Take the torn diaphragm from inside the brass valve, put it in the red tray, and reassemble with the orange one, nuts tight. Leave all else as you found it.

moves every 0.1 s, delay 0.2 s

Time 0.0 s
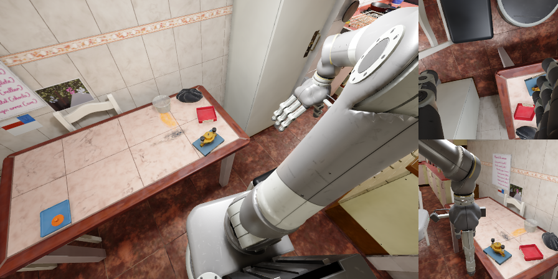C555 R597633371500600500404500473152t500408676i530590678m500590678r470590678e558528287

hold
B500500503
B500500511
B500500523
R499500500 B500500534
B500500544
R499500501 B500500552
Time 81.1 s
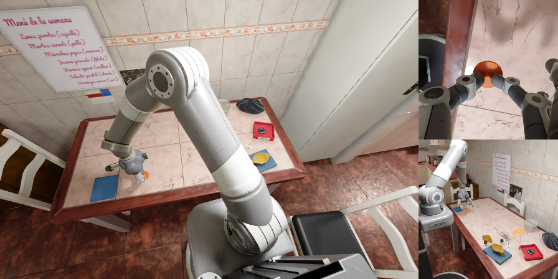C555 R425696336500600500462500592009t500482675i530595676m500514678r470595677e489554325

R553500511
R553500511
R553500511e531488501
R554500511e532490501
R554500511
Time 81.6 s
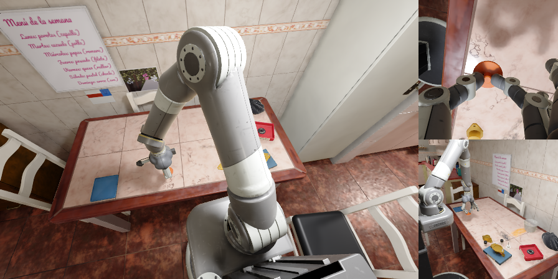C555 R455696342500600500462500592009t500482675i530595676m500514678r470595677e505545324

R553500511
R553499511
R553500510
R553500511
R553500511
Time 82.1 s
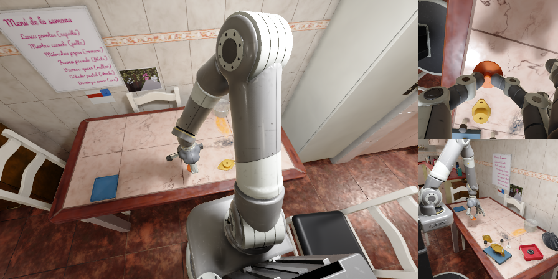C555 R485695348500600500462500592009t500482675i530595676m500514678r470595677e523539323

R554500511
R554500510
R553500510e533499495
R553499511
R554499511
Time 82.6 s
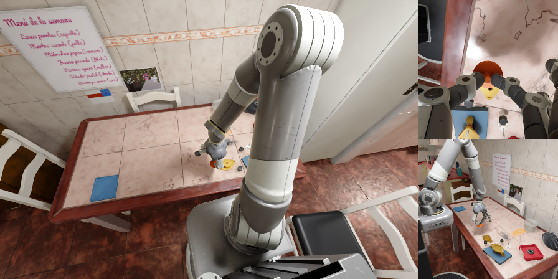C555 R515696354500600500462500592009t500482675i530595676m500514678r470595677e540537321

R553500511
R552500511
R553500511
R554500511
R554500510
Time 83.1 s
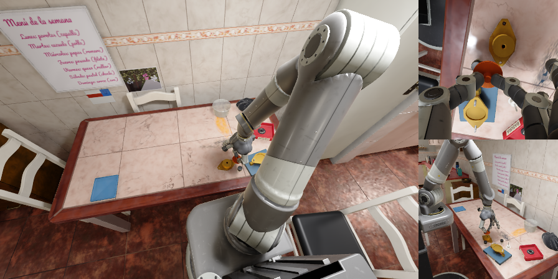C555 R545696360500600500462500592009t500482675i530595676m500514678r470595677e558538317

R552500510e530508493
R548506510e529512497
R541512508e523514504
R525516505
R509516502
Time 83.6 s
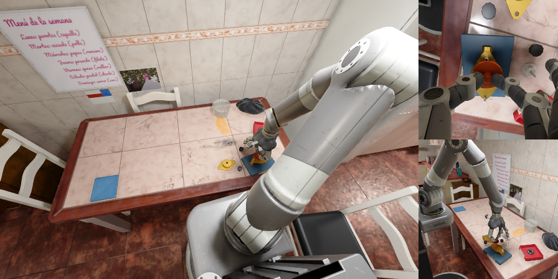C555 R573698366500600500462500592009t500482675i530595676m500514678r470595677e575543314

R501511501
hold
hold
hold
hold
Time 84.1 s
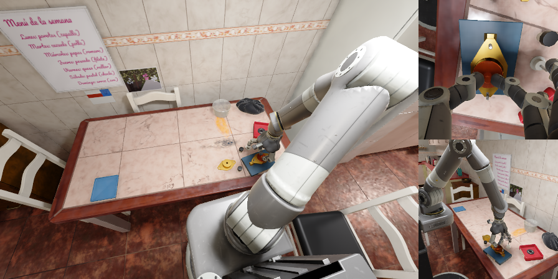C555 R578703367500600500462500592009t500482675i530595676m500514678r470595677e579548318

hold
R499503500
R498507501
R498508501
R500507500
R501504500
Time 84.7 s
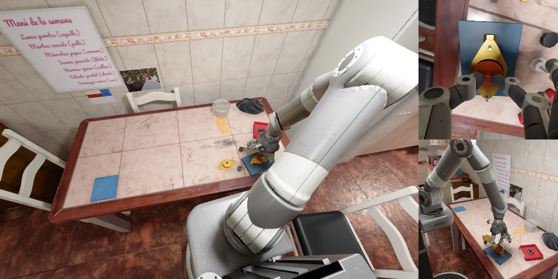C555 R577705367500600500462500592009t500482675i530595676m500514678r470595677e579549319

hold
hold
hold
Rt500506498m500493497
Rt500502499m500497499
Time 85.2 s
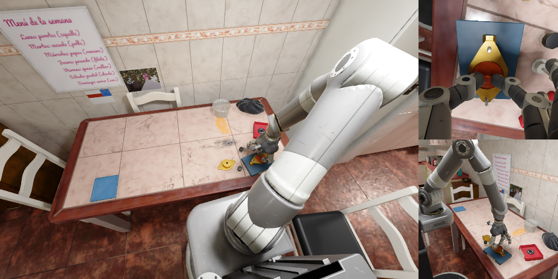C555 R577707367500600500462500592009t500482675i530595676m500514678r470595677e579550321

Rt500499500m500501500
Rt500498500m500502500
Rt500496500m500503500
Rt500496500m500503500
Ri500502499m500504500r500502499
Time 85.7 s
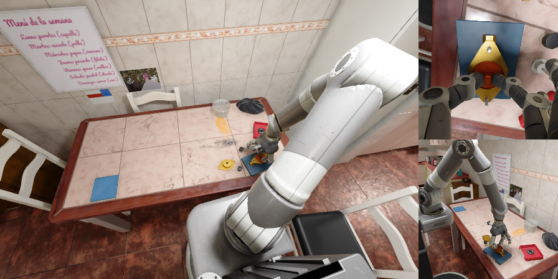C555 R577707367500600500462500592012t500480675i530595676m500516678r470595677e579550321

Ri500515492m500504500r500516491
R499499500i500517491r500517491
R499493501i500517490r500516490
R498486504t500496500i500515490m500505500r500516489
R494485516t500495500i500513490m500506500r500513490
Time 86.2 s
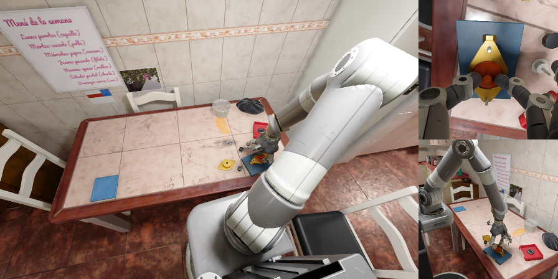C555 R577707367500600500462500592021t500477675i530605671m500521678r470606671e579550321

R488488530i500510492m500505500r500510492
R483494541r500504496
R481500545t500498500r500503497
R482508542r500504496
R486516534i500501499
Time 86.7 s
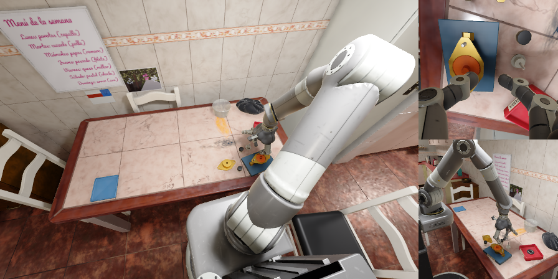C555 R572700379500600500462500592031t500472676i530623658m500526678r470622660e576550323

R493519520e502519519
R498517507
R500510500
hold
hold
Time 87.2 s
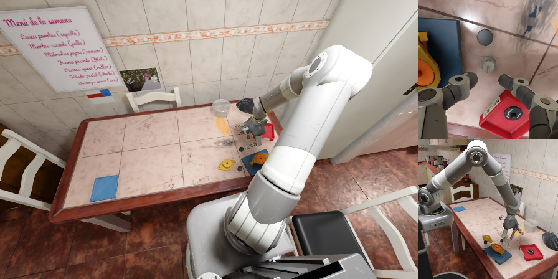C555 R566708394500600499462501592032t500471676i530624657m500527678r470621660e575560335

hold
R500508500
R500517500500501500500
R500522500
R501521500
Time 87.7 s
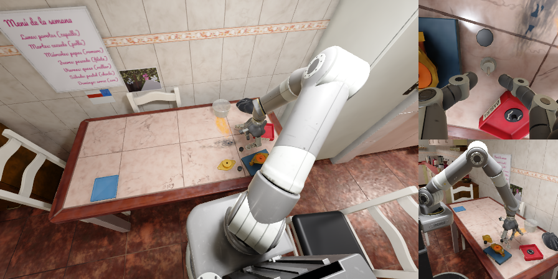C555 R566710394500600500462500592032t500471676i530624657m500527678r470621660e575562337

R500518500
R500514500t500504500m500496500r500503497
R500508500m500495500
R500502500501499500500t500504500
Rt500504500m500495500
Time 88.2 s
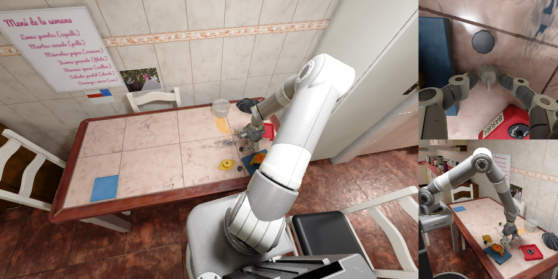C555 R566721394500600499463501593031t500471676i530624657m500526678r470621660e576569342

Rt500504500m500495500
Rt500504500m500495500
Rt500501500m500497499
R500500500t500504499i500496503m500493497r500502498
Rt500507497i500493506m500488495r500498502
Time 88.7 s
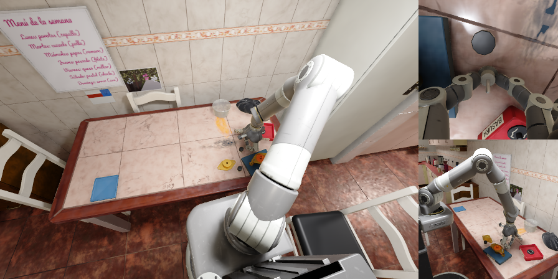C555 R566722394500600500462500592021t500476676i530624657m500521679r470620661e575569342

R500499500t500508497i500492506m500487495r500494505
R500492500t500509497i500492506m500487496r500492506
R500483500i500492506r500492506
R500471499i500492505r500494504
R501462496i500492505m500487495r500495503
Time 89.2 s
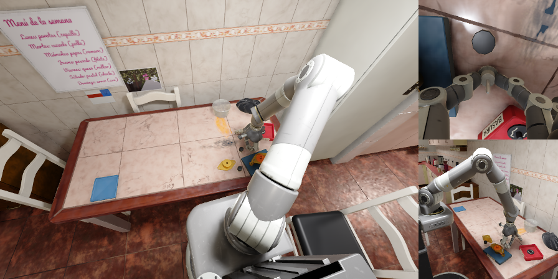C555 R566720394500600500462500592019t500477675i530616663m500519678r470615665e575568341

R505459487i500492505
R509462476i500492505r500495503
R514475465i500492504r500494503e506476465
R518488457i500492504r500494503
R519497456i500493504r500495503
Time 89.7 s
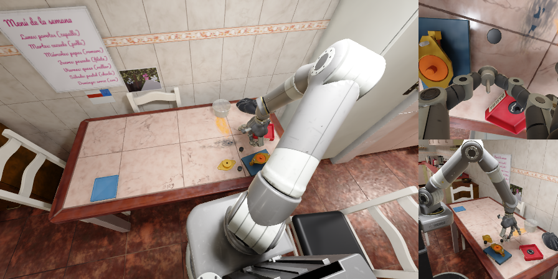C555 R568701389500600501462499592019t500477675i530605671m500519678r470607670e575553328

R516501461r500495502
R510507474
R505511487
R502509496i500499500r500497501
R500503499499500500500
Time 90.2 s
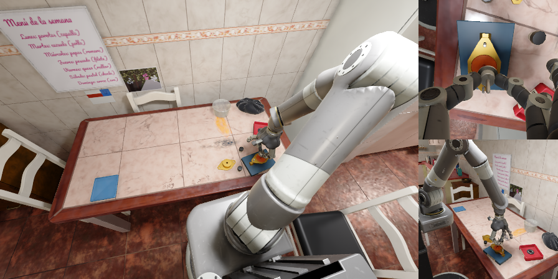C555 R577698368500600501462499592019t500477675i530596676m500519678r470598675e578545315

hold
hold
R500503501
R500507502
R500508501
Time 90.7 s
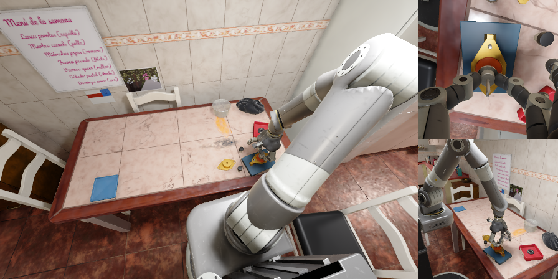C555 R577701367500600500462500592019t500477675i530595676m500519678r470595676e578547316

R500508501
R499507500
R500507500
R500504500
hold
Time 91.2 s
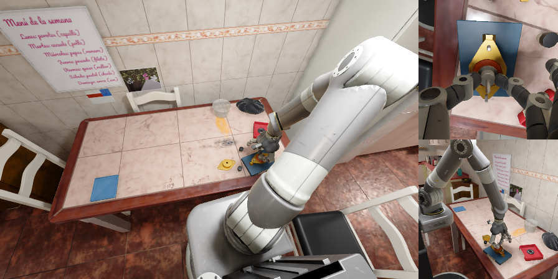C555 R577705367500600500462500592019t500477675i530595676m500519678r470595676e579549319

hold
R500500500
Rt500506498m500490497
Rt500502499m500497499
Rt500499500m500501500
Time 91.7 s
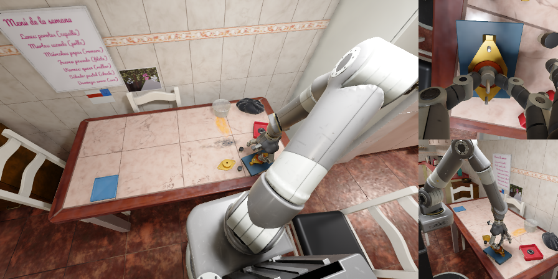C555 R577706367500600500462500592019t500477675i530595676m500519678r470595676e579550320

Rt500498500m500502500
Rt500497500m500503500
Rt500496500m500504500
Rt500495500i500514493m500505500r500514493
Rt500497500i500517491r500520489
Rt500499500i500517490r500520488
Ri500516489r500516489
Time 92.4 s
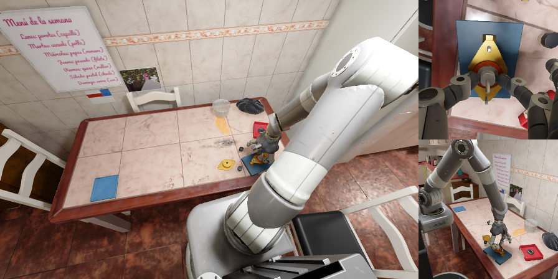C555 R577706367500600500462500592028t500473676i530597675m500524678r470597675e579550320

R500499500i500514490r500511491
R499493500i500510492
R496487500t500496500i500505495m500504500r500504496
R484485498t500487500i500503498m500513500
R469487497
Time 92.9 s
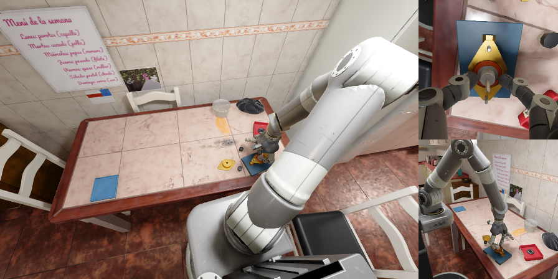C555 R577705367500600500462500592032t500471676i530622659m500527678r470622659e579549319

R457493497
R451498496
R450500496e475495511
R450501497e476497511
R450504496
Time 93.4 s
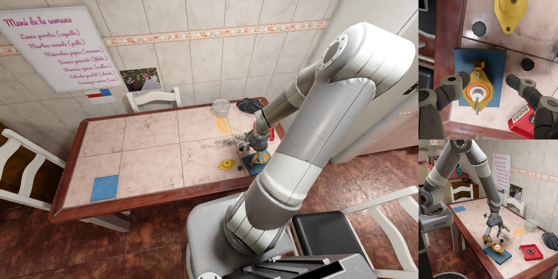C555 R559699366500600500462500593057t500459676i530625657m500539678r470624657e567543320

R452509496
R463521497
R476530498
R488527500
R496519500
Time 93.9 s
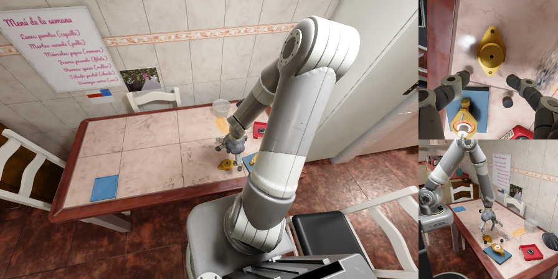C555 R534704364501600500462500592058t500458676i530625657m500539678r470624657e552545329

R500509499
R500502500
hold
hold
R500506500
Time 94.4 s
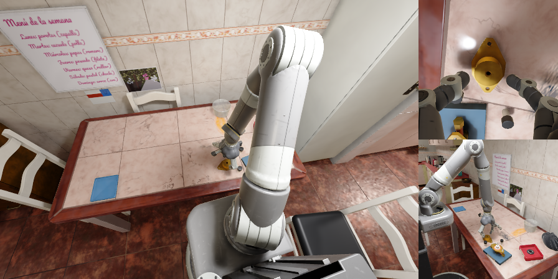C555 R530713364500600500462500592058t500458676i530625657m500539678r470624657e546550337

R500512500
R499514500
R500512500t500504500m500495500
R500507500500499500500t500505500
Rm500495500
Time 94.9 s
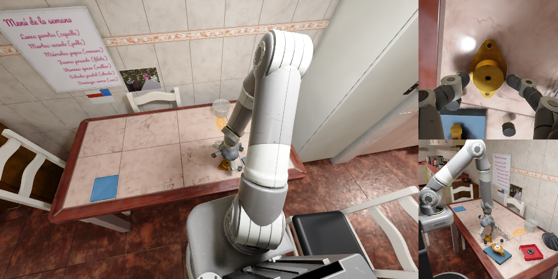C555 R530718363500600500462500592058t500458676i530625657m500539678r470624657e544553340

R500500500500499500500t500505500m500494500
Rt500505500m500494500
Rt500501500m500499500
Rt500505499i500498502m500492498r500498502
Rt500510497i500493506m500484495r500495505
Rt500514496m500478493r500493506
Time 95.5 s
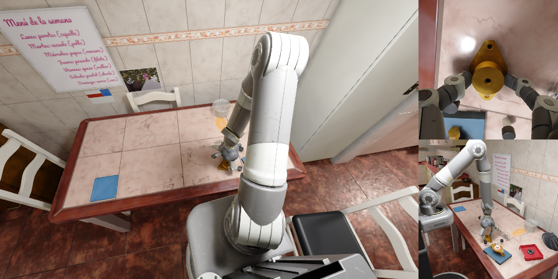C555 R530720364500600500461500592048t500463676i530625657m500534679r470624657e543555342

R500498500i500492506r500492506
R500491500t500514497i500492506m500478494r500492506
R500482500i500492506r500492506
R500468500i500492505r500492505
R501455500i500492505r500492505
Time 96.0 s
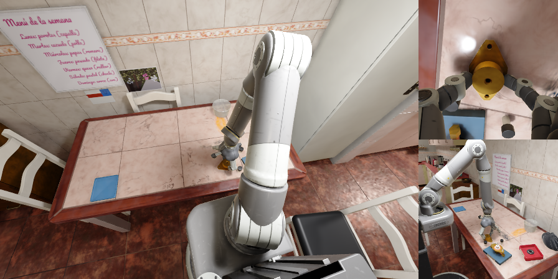C555 R530717363500600499461501592045t500465676i530614665m500533678r470615665e544554341

R505449500i500492505m500478493r500492505
R512450500500500500500i500492505r500492505
R527460502i500492505r500492505e523481461
R541473503e525490470
R551487504
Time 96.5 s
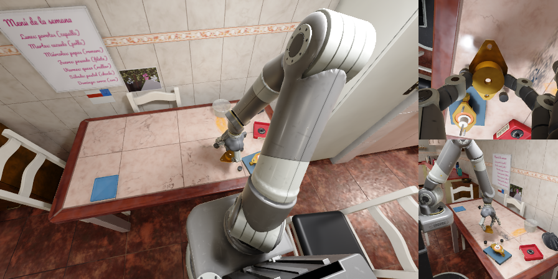C555 R534693364501600501460500592044t500465676i530602673m500533678r470602673e552539321

R553495504
R553499504500501500500i500500499
R553500504
R549504503
R542508503i500497501r500500499
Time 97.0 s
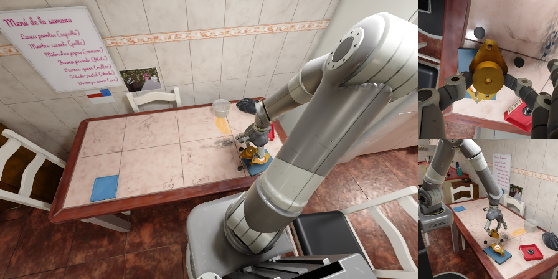C555 R562688366500600500461500592044t500465676i530598675m500533678r470598675e566538310

R525513502
R510514500
R501509500500501499500r500497501
hold
hold
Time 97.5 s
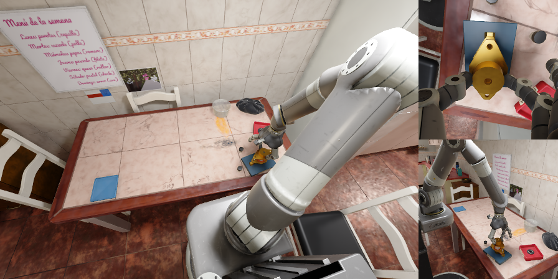C555 R578695367500600500461500592044t500465676i530595676m500533678r470598675e576543312

hold
R500503500
R500507500e506506504
R500509500
R500509500
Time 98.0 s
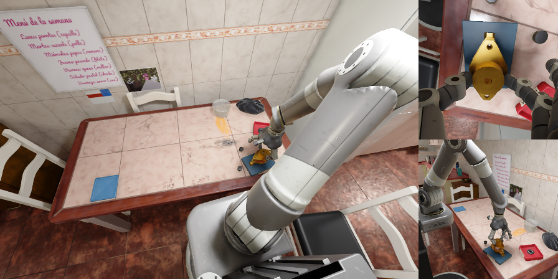C555 R578696367500600500462500592044t500465676i530595676m500533678r470595676e576544313

R500509500
R500509500
R500508499
R500507499
R499504500
